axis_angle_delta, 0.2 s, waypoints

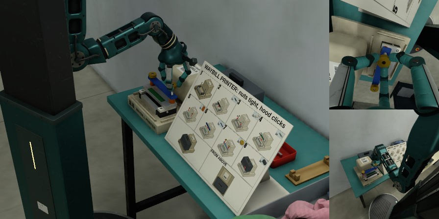R 327 -146 156, 0 -1 -100, -78 63 -1, 24, tips 0 -20 151, 17 10 151, -18 10 151. Base. Camera -841 -956 994, 68 49 -55, 59 -81 0

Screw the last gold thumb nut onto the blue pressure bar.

position: -0.2 0.0 -0.4; rotation: 0.09 0.31 0.95 0.5; gripper: 0.9; thumb: 0.0 0.8 -0.3; index: -1.1 -0.6 -0.5; middle: 1.1 -0.6 -0.5
